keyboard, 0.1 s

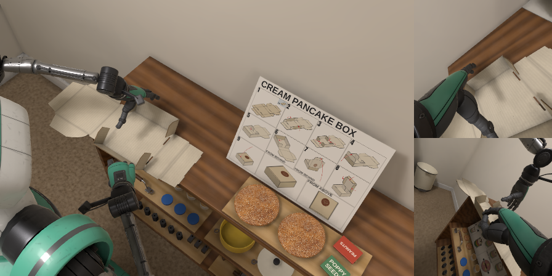R -267 1146 635, -8 94 32, -23 -33 91, 0, tips 33 78 94, 29 109 122, 5 40 64, -10 38 59, -22 37 55. L -230 1101 847, -12 98 -18, -55 -22 -81, 96, tips 15 36 106, 27 -143 97, 4 -141 110, -17 -145 98, -31 -125 84. Base. Camera 1948, 0 82 57, 100 0 0

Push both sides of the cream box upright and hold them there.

R> f3 w1 L> f4 middle 0 -2 -1
